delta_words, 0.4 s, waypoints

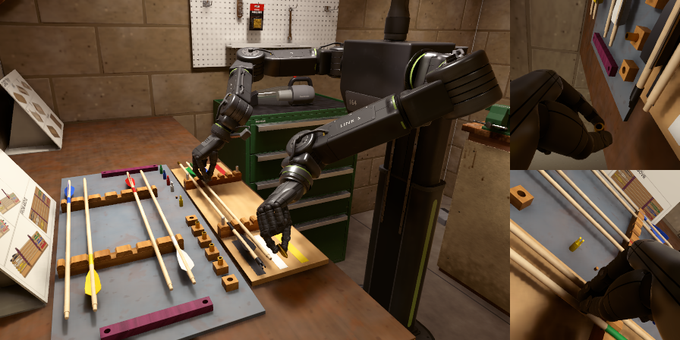R -129 385 928, 0 100 0, -90 0 -43, 0, tips 12 35 105, 20 41 105, 6 43 106, -8 34 55, -18 33 49. L 50 366 563, 18 79 -59, 89 14 44, 0, tips 14 -31 104, 13 -50 105, 6 -37 58, -8 -34 51, -18 -34 46. Base. Camera 445, 0 36 93, 100 -1 0

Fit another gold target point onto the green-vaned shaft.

R right 0t501504499i500500500m500498499r500500500l500500500 L down 27 away 6 tipnear 2 cw 1 tipright 2t500497499i500503500m500500500r500500500l500501500 B500500500
